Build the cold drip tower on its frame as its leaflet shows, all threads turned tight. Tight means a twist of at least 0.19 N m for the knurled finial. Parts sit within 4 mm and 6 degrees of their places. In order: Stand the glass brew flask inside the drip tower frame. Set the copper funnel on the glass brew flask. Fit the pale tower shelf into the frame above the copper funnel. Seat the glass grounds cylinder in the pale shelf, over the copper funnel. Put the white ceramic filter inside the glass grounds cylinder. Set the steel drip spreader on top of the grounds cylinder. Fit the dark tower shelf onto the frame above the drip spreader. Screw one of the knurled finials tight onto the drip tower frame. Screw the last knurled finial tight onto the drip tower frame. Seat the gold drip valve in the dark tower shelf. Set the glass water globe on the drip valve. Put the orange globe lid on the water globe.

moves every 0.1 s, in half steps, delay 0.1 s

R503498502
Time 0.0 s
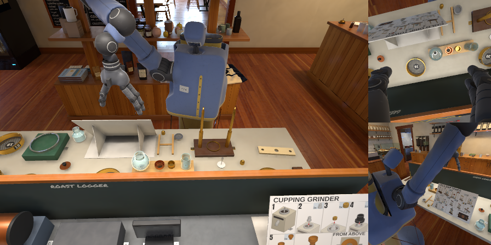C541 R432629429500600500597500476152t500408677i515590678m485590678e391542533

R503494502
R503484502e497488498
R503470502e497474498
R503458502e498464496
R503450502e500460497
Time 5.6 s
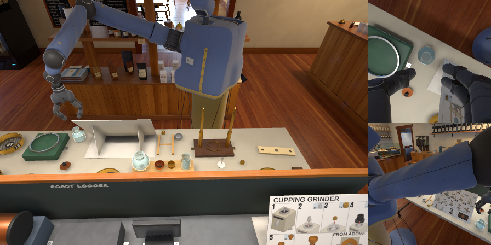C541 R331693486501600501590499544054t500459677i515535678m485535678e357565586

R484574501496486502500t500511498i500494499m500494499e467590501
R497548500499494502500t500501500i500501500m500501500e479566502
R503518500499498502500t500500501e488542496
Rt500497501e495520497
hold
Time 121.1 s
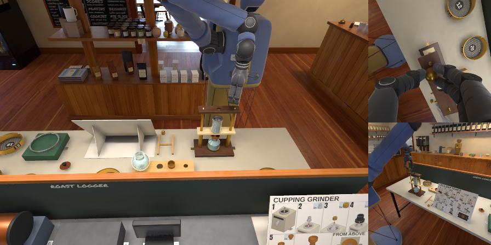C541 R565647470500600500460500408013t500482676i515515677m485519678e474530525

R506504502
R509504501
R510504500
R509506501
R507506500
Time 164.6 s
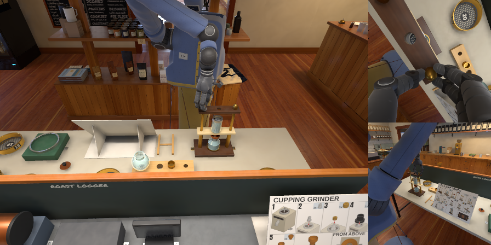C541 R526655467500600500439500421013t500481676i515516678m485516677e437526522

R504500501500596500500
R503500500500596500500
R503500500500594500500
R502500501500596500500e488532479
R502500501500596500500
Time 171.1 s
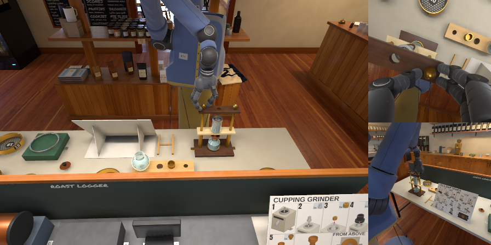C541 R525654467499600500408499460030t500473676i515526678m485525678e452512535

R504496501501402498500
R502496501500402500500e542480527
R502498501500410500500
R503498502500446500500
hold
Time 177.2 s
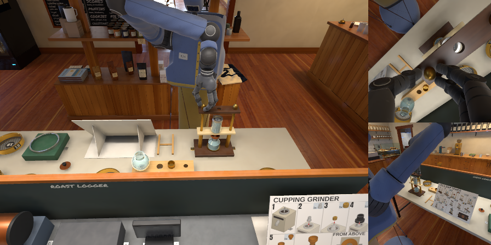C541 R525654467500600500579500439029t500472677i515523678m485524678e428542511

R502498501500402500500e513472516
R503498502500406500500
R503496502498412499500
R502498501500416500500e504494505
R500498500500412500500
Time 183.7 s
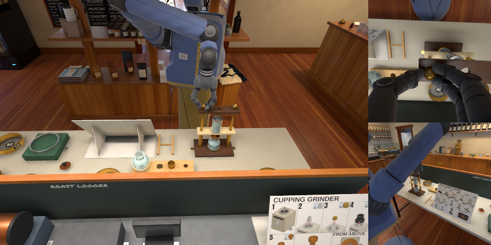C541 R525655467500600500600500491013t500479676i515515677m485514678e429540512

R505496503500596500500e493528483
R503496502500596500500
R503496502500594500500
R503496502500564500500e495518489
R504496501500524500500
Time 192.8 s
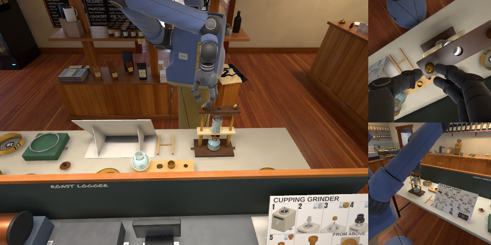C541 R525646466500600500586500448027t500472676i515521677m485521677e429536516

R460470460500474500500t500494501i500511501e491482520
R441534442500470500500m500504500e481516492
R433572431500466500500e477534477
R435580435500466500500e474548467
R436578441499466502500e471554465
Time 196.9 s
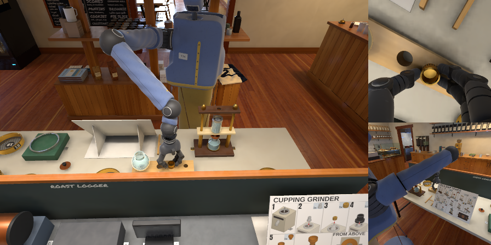C541 R482724426500600500590500545032t500471677i515525678m485526678e416583495

R502496501i500485495m500486496
R502482501m500485496
R503462502
R503450502
R503446502
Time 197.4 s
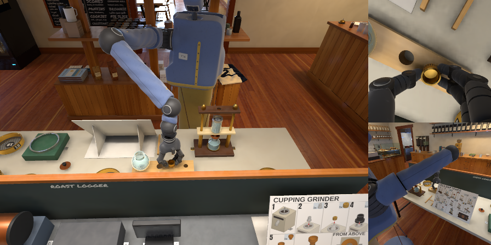C541 R482720426500600500590500545029t500474676i515525678m485526678e415581496

R503430502
R505412503e505450518
R511394508e510438521
R520384514e511436522
R529384518e516438523
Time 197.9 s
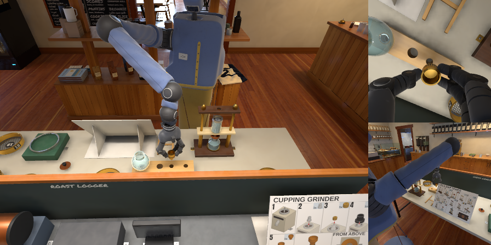C541 R483699426500600499590500545029t500474676i515525678m485526678e415567501

R537388524e521442522
R549392532e526444523
R557400537e530448521
R566408541e533452518
R573412546
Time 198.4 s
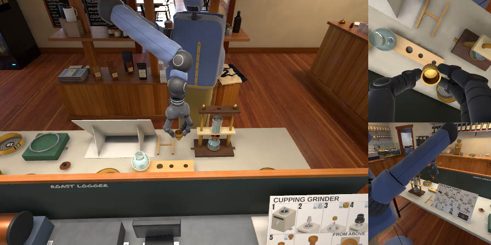C541 R494669433500600499590500545029t500474676i515525678m485526678e419549509

R578420549
R581428555502498501500
R583430556
R584430554e549462514
R583430553e549462517
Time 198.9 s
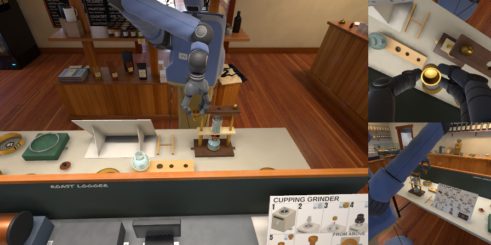C541 R515647447500600499589501545029t500474676i515525678m485526678e430537514

R584430554e551464518
R588438556e563450532
R589454557e567454530
R577500551e546492500
R555552536e524528473
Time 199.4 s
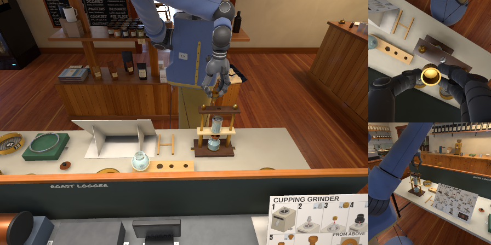C541 R539630463499600499589501545029t500474676i515525678m485526678e446524522

R530564516e508538467
R511548505e500530476
R502524504
R501508506
R502500504
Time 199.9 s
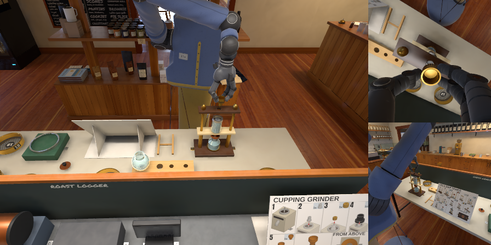C541 R546643467499600500589500545029t500474676i515525678m485526678e450530517

hold
hold
hold
hold
R500498503
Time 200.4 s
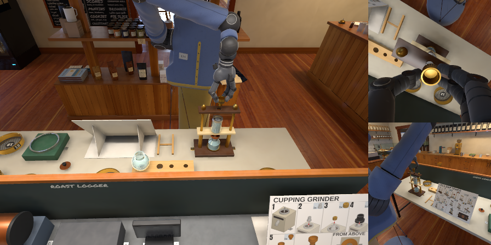C541 R546643467500600500589500545029t500474676i515525678m485526678e450530517

R500500503
hold
hold
hold
hold
R500502503
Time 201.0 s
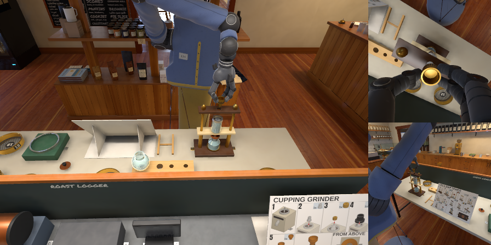C541 R546644467500600500589500545029t500474676i515525678m485526678e449530516

R499506502
R500508500
R502508501
R503508502
R503508502
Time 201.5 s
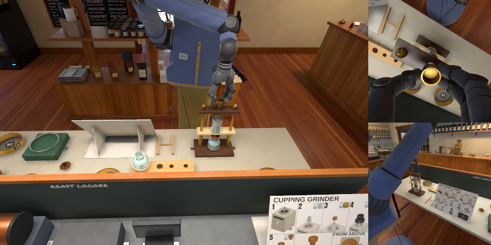C541 R546646467500600500589500545029t500474676i515525678m485526678e449532515

R502508504
R500508503
R502508501
R502508501
R503508502
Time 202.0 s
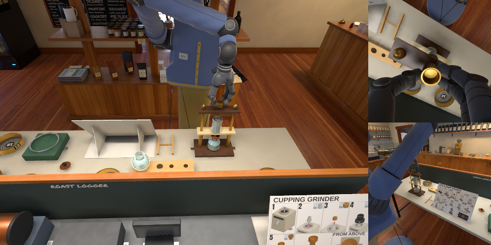C541 R546649467500600500589500545029t500474676i515525678m485526678e449533514

R502508504
R502508504
R502508501
R502508501
R502508501
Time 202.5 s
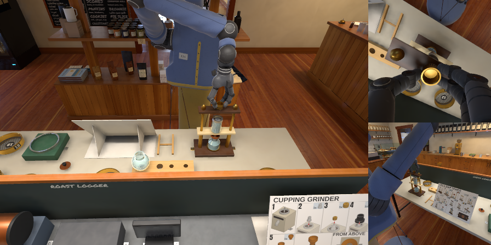C541 R546652467500600500589500545029t500474676i515525678m485526678e449535513

R503506502
R503506502
R503506502
hold
R502500501
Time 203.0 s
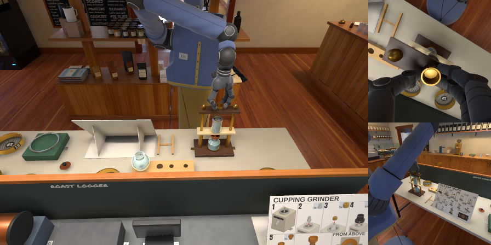C541 R546655467500600500589500545029t500474676i515525678m485526678e449537512

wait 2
Rt500511496i500491497m500491497
Rt500502500i500498500m500498500
Rt500499500i500501500m500501500
R503494502t500498500i500503500m500503500
R503472502t500497500i500504500m500504500e504482512
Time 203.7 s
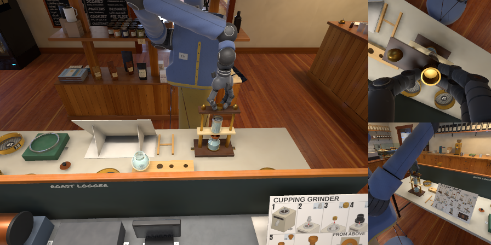C541 R546654467500600500589500545033t500472677i515526678m485528678e449537512

R500442503t500494500i500506500m500506500e503468524
R491414499t500485500i500514500m500514500e496458534
R476404493i500513500e487456540
R444428478i500510500e467468533
R416468466e447488519
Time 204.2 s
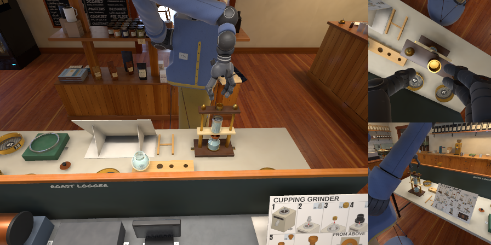C541 R542635466500600499589500545060t500458677i515540678m485541678e447527519

R401508460e436508504
R401534460e436520494
R404546462e438526491
R406548464e441528493
R408546465e443528494
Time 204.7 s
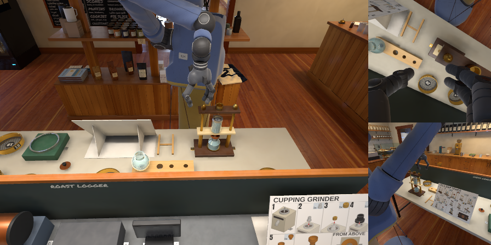C541 R514642454500600500589500545064t500456677i515542678m485543678e430529521

R407546462e446530494
R407546462e449530493
R405548461e450532494
R406548464e452532496
R406548464e455534495
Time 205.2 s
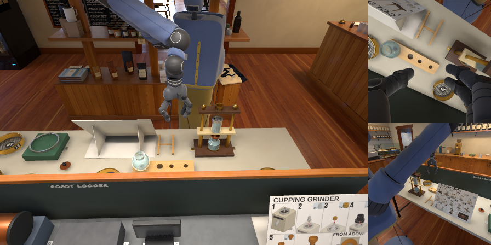C541 R487656443500600501589500545064t500456677i515542678m485543678e414537520

R407546462e457534495
R407548462e460534494
R407546462e462534495
R406548464e463538494
R410552464e451562486
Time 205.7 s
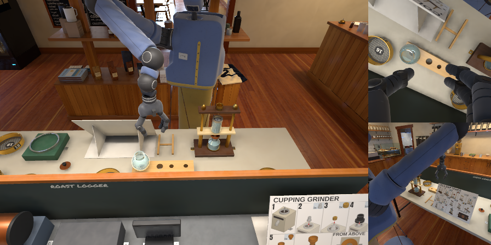C541 R460670432500600501589500545064t500456677i515542678m485543678e402545519

R418560467e452572481
R437576475e468566480
R460580484e472570478
R483564493e473572479
R496544499
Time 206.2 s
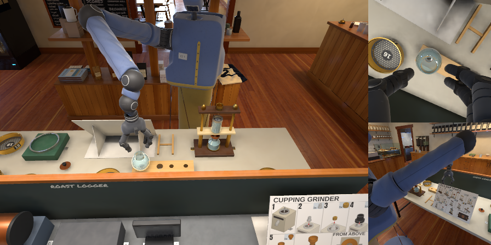C541 R441690424500600501589500545064t500456677i515542678m485543678e391562515

R502522501
hold
hold
hold
R503520500500502500500
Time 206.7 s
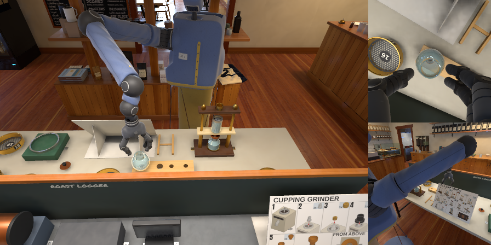C541 R441694424500600500589500545064t500456677i515542678m485543678e389568514

R504542501
R504546501
R503534500
R502516501
hold
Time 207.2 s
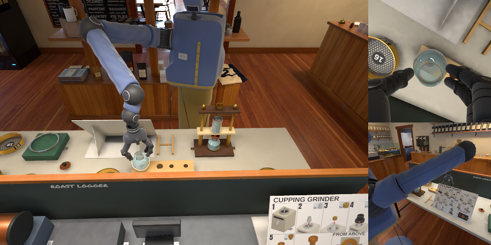C541 R441704424500600501590500545064t500456677i515542678m485543678e389574511

R503496502
hold
Rt500504500i500496500m500496500
Rt500505500i500495500m500495500
Rt500505500i500495500m500495500
Rt500505500i500495500m500495500
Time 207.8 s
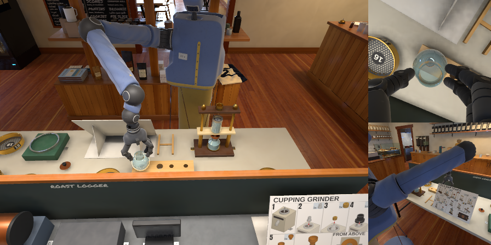C541 R441704424500600500590500545059t500459677i515540678m485541678e389575511

Rt500505500i500495500m500495500
Rt500505500i500495500m500495500
Rt500505500i500495500m500495500
Rt500500499i500499500m500495500
Rt500504499i500496499m500497499
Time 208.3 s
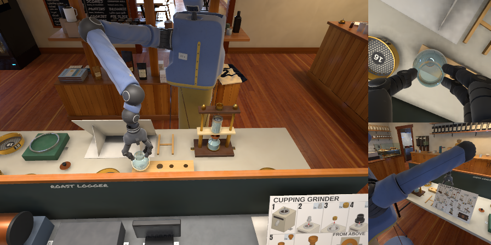C541 R441704424500600500590500545048t500464677i515535678m485534678e389575511

Rt500512497i500491498m500492498
Rt500520494i500486496m500487496
Rt500521494i500485496m500486496
R503492502t500520494i500484496m500485496
R503476502
R503456502m500485496
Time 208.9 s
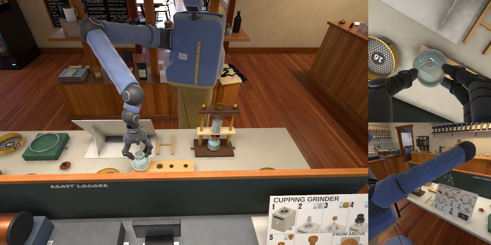C541 R441704424500600500590500545044t500466676i515533678m485533678e389574511

R502438504e502470511
R507424505e505462513
R522408510500500500500e514452515
R542396517e521446515
R565396526e528448512
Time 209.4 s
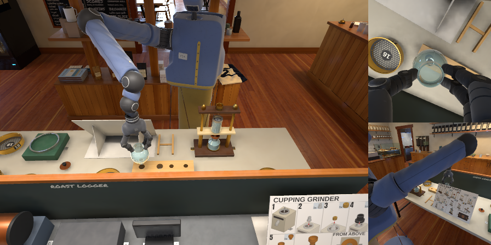C541 R443687425500600500590500544044t500466676i515533678m485533678e389564515

R582408533e534454507
R591418537e538458502
R593422538e542460500
R595424539e545460502
R596424540e561438511
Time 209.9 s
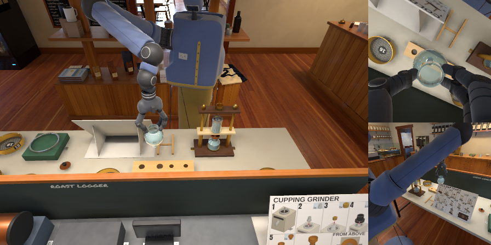C541 R464662434500600499590501544044t500466676i515533678m485533678e398549519

R596422540e565432516
R596422540e558450511
R595426539e554464506
R594424536e556460510
R593424538e572440523
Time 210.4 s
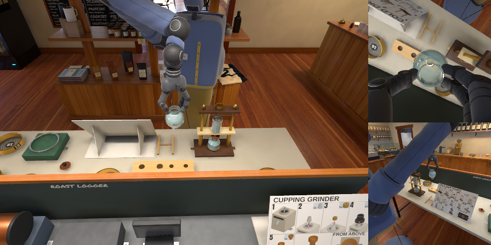C541 R491641445500600499590501544044t500466676i515533678m485533678e414533523

R596424540e574442527
R596424540e567458520
R593424538e563468515
R593424538e566468514
R595428539e573466522
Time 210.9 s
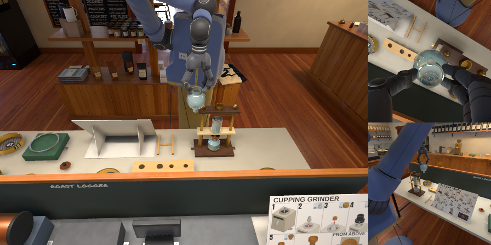C541 R516621455500600499590501544044t500466676i515533678m485533678e433519530

R599432540e584456537
R601450541e581466530
R587502536e552500495
R560552525e522528464
R531562512e503532461
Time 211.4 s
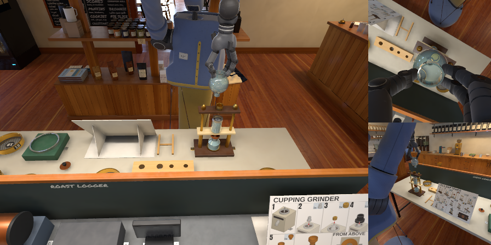C541 R542608466499600499590501544044t500466676i515533678m485533678e453511536

R510546502e492524470
R502522504e490516483
R501506506
hold
R502498504
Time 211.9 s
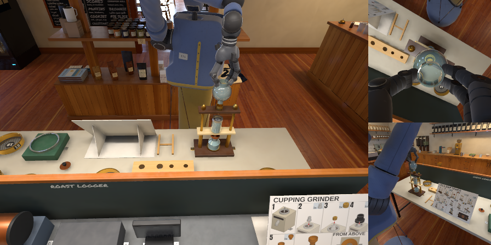C541 R546619467500600500590500544044t500466676i515533678m485533678e453516530

hold
hold
R502498501
R502502501500498500500
R502506501
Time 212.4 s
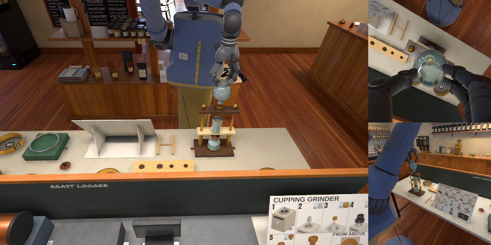C541 R546620467500600500590500544044t500466676i515533678m485533678e453516530

R503508502
R503508502
R502508501
R502508501
R502508504
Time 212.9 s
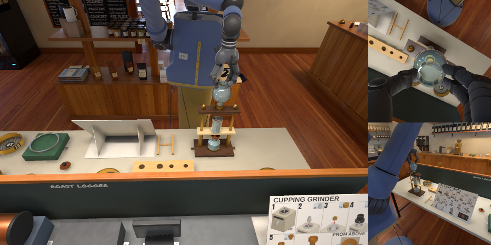C541 R546622467500600500589500545044t500466676i515533678m485533678e453517529

R502508504
R502506501
R502506501
R503508502
R503508502
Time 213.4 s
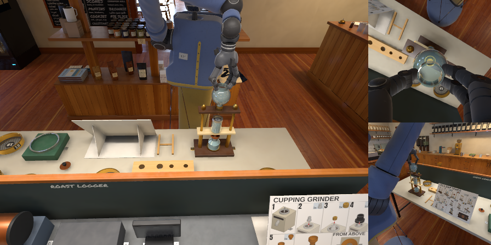C541 R546625467500600500589500545044t500466676i515533678m485533678e452519527

R503508502
R503508502
R500506503
R500504503
hold
